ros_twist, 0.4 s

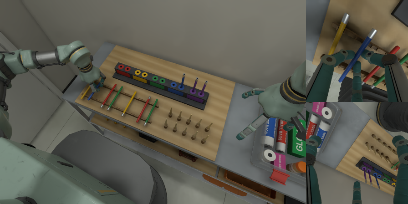R 460 -347 1092, 0 0 -100, -13 99 0, 142, tips 0 -82 147, 71 41 147, -71 41 147. L 437 321 855, 0 0 -100, 89 -46 0, 16, tips 0 17 147, 12 -7 147, -15 -8 147. Base. Camera 161 -168 1565, 40 24 -89, 45 -89 -4

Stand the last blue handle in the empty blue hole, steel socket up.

right_twist: {linear: {x: 0.000, y: -0.001, z: -0.001}, angular: {x: 0.00, y: 0.00, z: 0.00}}
right_gripper: {position: 0.142}
right_thumb: {thumb_x: 0.000, thumb_y: 0.000, thumb_z: 0.000}
right_index: {index_x: 0.000, index_y: 0.000, index_z: 0.000}
right_middle: {middle_x: 0.000, middle_y: 0.000, middle_z: 0.000}
left_twist: {linear: {x: 0.094, y: -0.222, z: 0.132}, angular: {x: -0.58, y: -0.38, z: -0.72}}
left_gripper: {position: 0.001}
left_thumb: {thumb_x: 0.000, thumb_y: 0.000, thumb_z: 0.000}
left_index: {index_x: 0.000, index_y: 0.000, index_z: 0.000}
left_middle: {middle_x: 0.000, middle_y: 0.000, middle_z: 0.000}
cmd_vel: {linear: {x: 0.000, y: 0.000}, angular: {z: 0.000}}
